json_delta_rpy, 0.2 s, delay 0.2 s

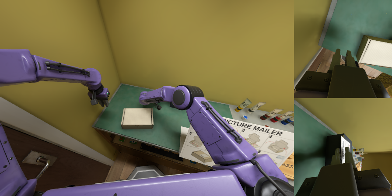R 618 -217 942, 32 -90 -31, 5 -31 95, 14. L 514 223 1020, 0 0 -100, -8 -100 0, 17. Base. Head -5 50. Camera 127 -8 1517, 64 -6 -77, -9 -100 0

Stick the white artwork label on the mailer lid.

{"right": {"position": {"x": 0.0, "y": -0.4, "z": 0.2}, "grip": 0.00}}
